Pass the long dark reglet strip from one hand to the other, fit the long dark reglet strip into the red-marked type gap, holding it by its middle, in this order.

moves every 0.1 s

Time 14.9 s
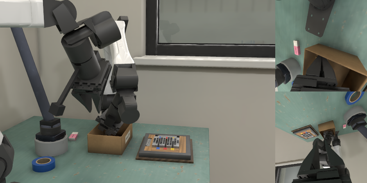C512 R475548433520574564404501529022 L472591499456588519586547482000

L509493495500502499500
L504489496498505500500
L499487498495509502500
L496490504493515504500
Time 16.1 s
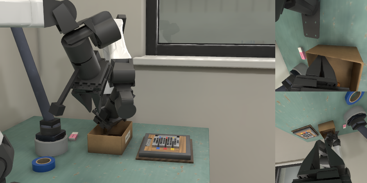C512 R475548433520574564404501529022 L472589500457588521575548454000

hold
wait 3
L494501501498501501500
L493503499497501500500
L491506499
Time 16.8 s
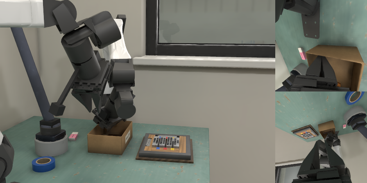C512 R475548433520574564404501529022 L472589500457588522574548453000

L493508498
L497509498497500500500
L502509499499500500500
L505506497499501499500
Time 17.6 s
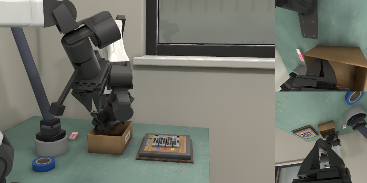C512 R475548433520574564404501529022 L472591500458588521574547452000

hold
hold
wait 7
L506501495500499498500
L507502492500498498500
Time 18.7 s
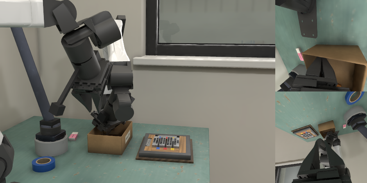C512 R475548433520574564404501529022 L472591499458588521574547452000

L508501492501498498500
L510501492501499498500
L510500491
L510500491
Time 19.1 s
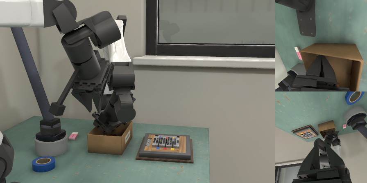C512 R475548433520574564404501529022 L473592497458588521575547453000

L510499491
L509497491
L507492494499504498500
L505488497498507498500
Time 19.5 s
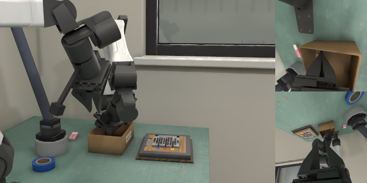C512 R475548433520574564404501529022 L475591495458589520575546453000

L504489507500514497500
L503491514501520496500
L503493516501523495500
L504496515500523495500
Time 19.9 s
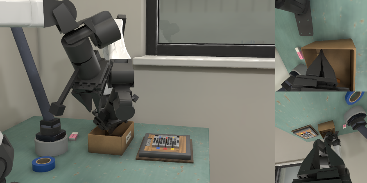C512 R475548433520574564404501529022 L475589496463589525570545444000

L505498513500517496500
L505499511501512497500
hold
hold
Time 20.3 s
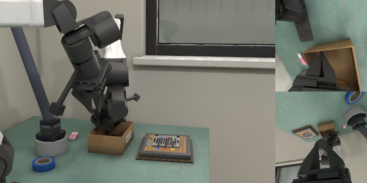C512 R475548433520574564404501529022 L476589499469590530563543436000

L502498504
hold
L501498504500502499500
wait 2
L497500502497499501500
L494503501495496503500
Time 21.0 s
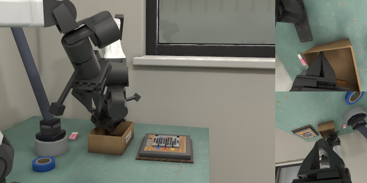C512 R475548433520574564404501529022 L476589499469590530563543435000

L493505501494495504500
L493507501494495505500
L496509500496496504500
L500510500498498502500
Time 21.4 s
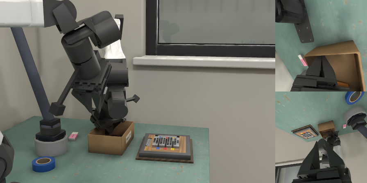C512 R475548433520574564404501529022 L475590500466590527563543436000

L503508498
L505505496
L505503497499501500500
L504503498500501500500
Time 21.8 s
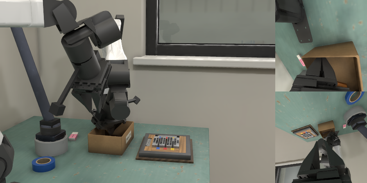C512 R475548433520574564404501529022 L475591500465590525564543436000

hold
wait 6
L502502497500500502500
L500502496500500504500
L501502494500500505500
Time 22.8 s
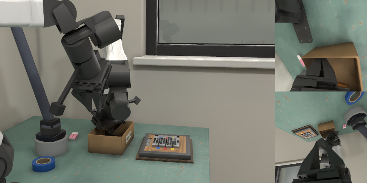C512 R475548433520574564404501529022 L475592500465590526563544436000

L501501492
L500501489499500503500
L498501486
L498501484498500501500
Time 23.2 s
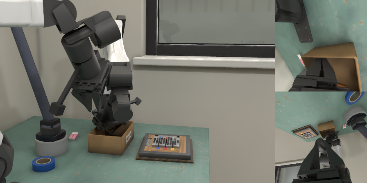C512 R475548433520574564404501529022 L476591500462588527562546437000

L497501485
L498501487
hold
hold
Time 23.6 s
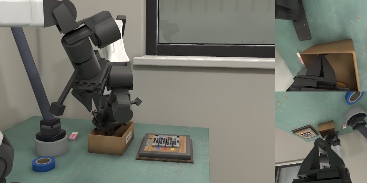C512 R475548433520574564404501529022 L475591497462589527562546436000

hold
hold
hold
hold
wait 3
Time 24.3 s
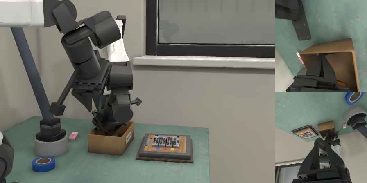C512 R475548433520574564404501529022 L475591497462589527562546436000

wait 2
L500503497499502500500
L502505498499504499500
L506505494497504498500
L509505489496505497500
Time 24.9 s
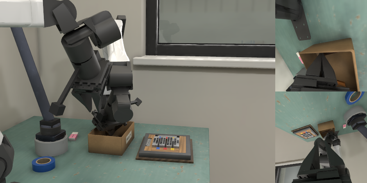C512 R475548433520574564404501529022 L476591497462589527562546436000

L510504486495507496500
L510503483494508494500
L509503482493508494500
hold
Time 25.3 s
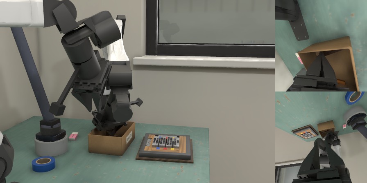C512 R475548433520574564404501529022 L477591495466590526560543432000

hold
hold
hold
hold
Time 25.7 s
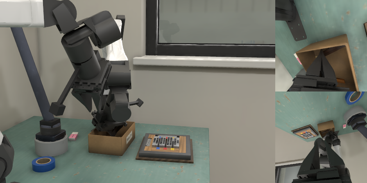C512 R475548433520574564404501529022 L477592494468591526559541430000

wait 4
L501501493499503500500
L500500493501504501500
L501500490502505500500
L502500488502506499500
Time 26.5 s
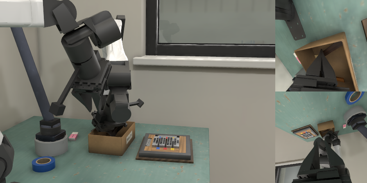C512 R475548433520574564404501529022 L477592493467591527558542430000

L502495489499507498500
L503490490496507497524
L502489493492506499500
L500489496487506502500
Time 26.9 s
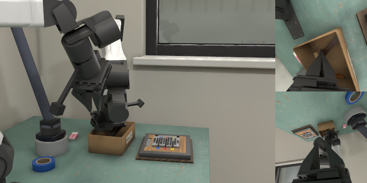C512 R475548433520574564404501529022 L478591491469592526555539426000

L500488497482507503500
L499490498478509505500
L498493497476511506500
L499495494474511507500
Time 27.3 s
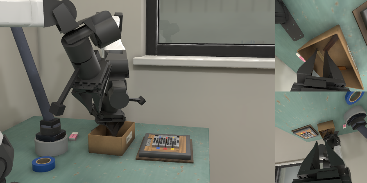C512 R475548433520574564404501529022 L478587491468594511549526417024

L498495491473512507500
L497495490473513507500
L497495489475512506500
L496496490478511506500
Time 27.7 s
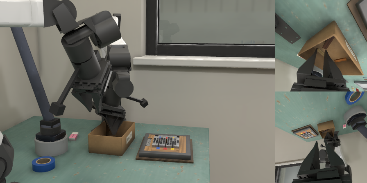C512 R475548433520574564404501529022 L478585490464593492540508409024

L496497492484509505500
hold
L497500495
hold
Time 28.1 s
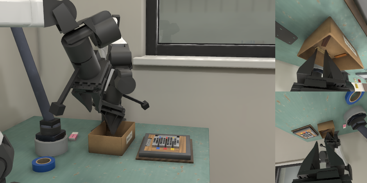C512 R475548433520574564404501529022 L478585488461591486535500406024

hold
hold
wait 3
L500508500500503497500
L502515500500505493500
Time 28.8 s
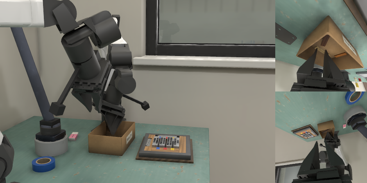C512 R475548433520574564404501529022 L477585488461591485534499406024

L503520501501507492500
L505521501501506492500
L506518499
L506515498
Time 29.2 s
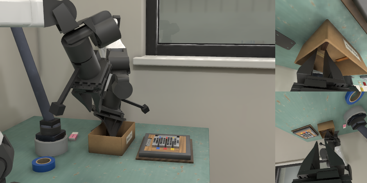C512 R475548433520574564404501529022 L478590489465593488529499404024

hold
L504510498499502497488
hold
hold
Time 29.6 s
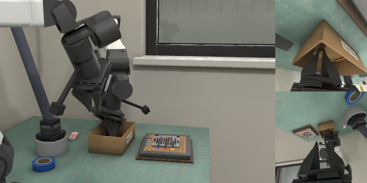C512 R475548433520574564404501529022 L478590487466593486529496404012

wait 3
L503502500501500497500
L503495497500498497514
L503494497
L503494497
hold
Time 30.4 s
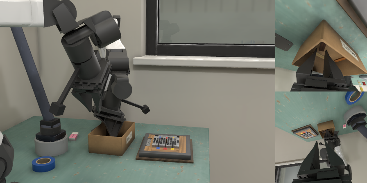C512 R475548433520574564404501529022 L478589487467593486530497405026

L502496497
L501502499500499498500
L501507501501499499500
L501510502
L501511503502500499500
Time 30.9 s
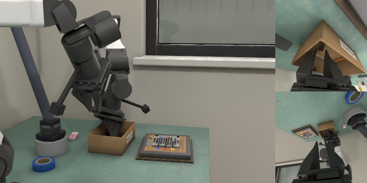C512 R475548433520574564404501529022 L478590487468593486530496405026

hold
L501508503
L501506503
hold
L501506503502500499486
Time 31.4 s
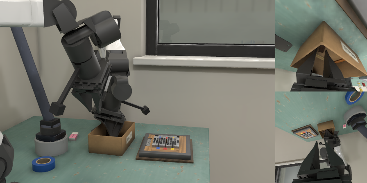C512 R475548433520574564404501529022 L478591487467594486530497405026

hold
R499498502
L501506505503500499494
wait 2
L501505504502500499500
L500498501501500499500
L499488498500500499500
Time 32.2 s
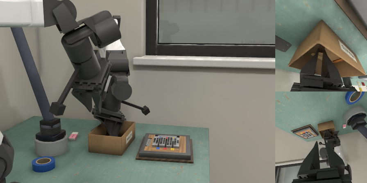C512 R475548433520574564404501529022 L478591487468594486531496405015

L498476497
L496463497499500499500
L497451496498498499500
L498447500499496499500
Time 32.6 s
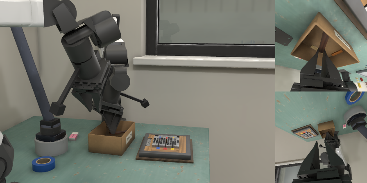C512 R475548433520574564404501529022 L478581484468593483530493405015

L502452503500490501500
L505461504501484502500
L510472500500477503500
L514480495498473503500
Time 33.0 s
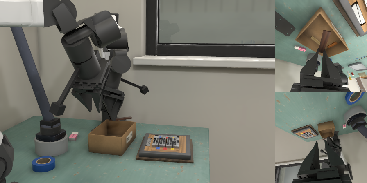C512 R475548433520574564404501529022 L479571483470593478542492409015

L517484491497469503500
L519485488495468503500
L520483485494467502500
L520482484493467502500
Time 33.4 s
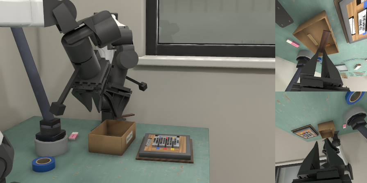C512 R475548433520574564404501529022 L484568482474592470565493424015

L520481483492467502500
L520481483491466503500
L520482484490466505500
L520481484490466506500
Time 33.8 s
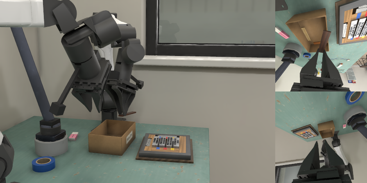C512 R475548433520574564404501529022 L489566479481589459584493446015

L521480484489467506500
L521479484489467505500
L522478484489467505500
L523478484489467505500
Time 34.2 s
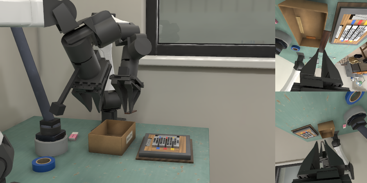C512 R475548433520574564404501529022 L493562476489585449596496473015

L524478484488467506500
L524479484488467506500
L522483486488468508500
L520486487488469509500
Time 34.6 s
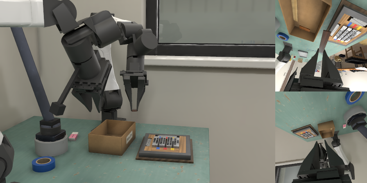C512 R475548433520574564404501529022 L499560474498581441600502500015

L522488488488469509500
L523489489487469509500
L524489490487469509500
L525489490487469509500
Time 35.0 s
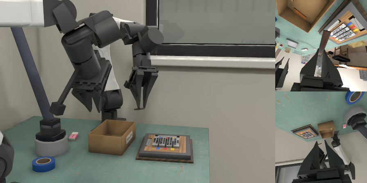C512 R475548433520574564404501529022 L505557471508575435596512526015

L525488490487469509500
R501497503501499501500 L526487490486470509500
R508496505501502501500 L525487491485471510500
R518494509501506500500 L524486492483472510500
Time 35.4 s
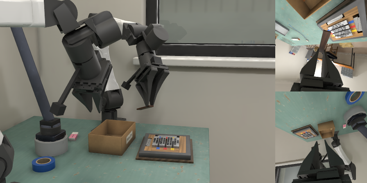C512 R476548433520574564404500529022 L511554469519569431584524548015

R532490515502511501500 L524486493482473510500
R545486521504516502500 L525485493481473510500
R557483525505521502500 L528484493481472510500
R564481528507525503500 L530484494481472509500
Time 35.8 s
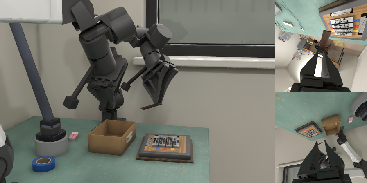C512 R486546438524574563409495540022 L518551468530562427568539562015

R566481529508527504500 L530483495481472509500
R566481530509529505500 L530483496481472508500
R566482531510529506500 L531482499480472508500
R564483532511529506500 L532482502479473508500
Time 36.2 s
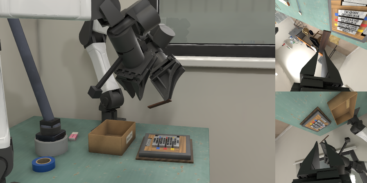C512 R504541446535571561421487560022 L525548467543554427549554569015

R562484533513528506500 L534482505478473508500
R560485533514528506500 L535483507477474508500
R558485534515527506500 L535484507477474508500
R558485534516527505500 L536485507477475508500
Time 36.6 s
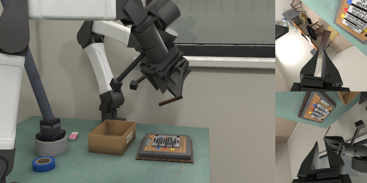C512 R520538454545567560438475574022 L534546469555546430527569567015

R557485533516525503500 L535485507477475508500
R554486530516524502500 L534486507478476508500
R545488525514520501500 L529489506481479507500
R535490520512516501500 L524492504485484506500
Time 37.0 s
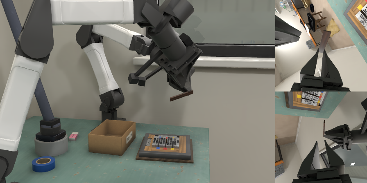C512 R534535461555560558454464581022 L542542471566538435510582557015

R524492514 L517496503489488504500
hold
hold
L506503502
